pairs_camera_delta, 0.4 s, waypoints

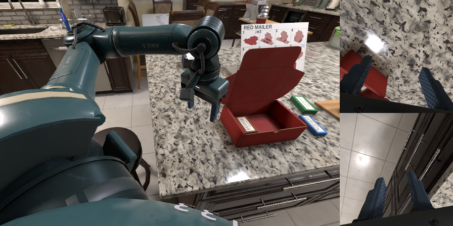R 445 201 209, 13 65 75, -68 -49 54, 32. L 95 -8 433, 13 65 75, -70 -48 53, 71. Base. Head 46 42. Camera 1349, 0 -74 -67

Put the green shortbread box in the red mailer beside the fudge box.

R: position x=+0 y=+0 z=+0 | L: position x=+0 y=+0 z=+0 | base forward=+6 left=-31 turn_left=+3.7
